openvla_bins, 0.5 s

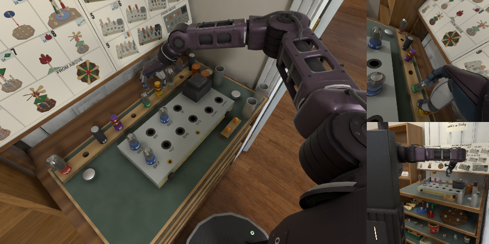R -101 -128 667, 1 57 82, -100 -1 2, 38, tips 12 14 104, 20 64 105, 5 64 105, -8 34 56, -17 33 50. Base. Camera 614, -1 -56 -83

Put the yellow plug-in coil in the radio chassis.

128 100 163 129 143 151 118 128 128 128 128 128 128 128 128 128 128 128 128 128 128 128 128 128 128
